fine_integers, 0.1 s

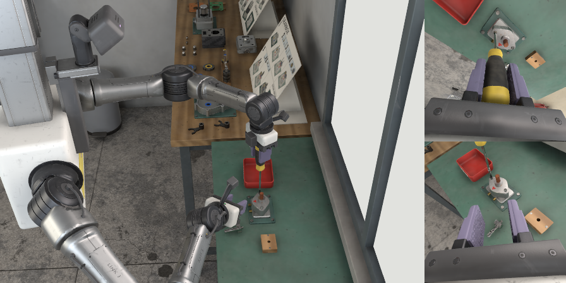R 507 -135 155, 64 64 -42, 71 -70 0, 36. L 621 3 207, 0 0 -100, 34 -94 0, 29. Base. Camera 249 -1225 1280, 14 77 -62, 98 -21 -4
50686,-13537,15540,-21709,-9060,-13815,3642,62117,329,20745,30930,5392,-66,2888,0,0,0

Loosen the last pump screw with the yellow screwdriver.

50679,-13556,15529,-21709,-9061,-13816,3642,62043,181,20545,28518,13077,11,14,-1,-5,-1
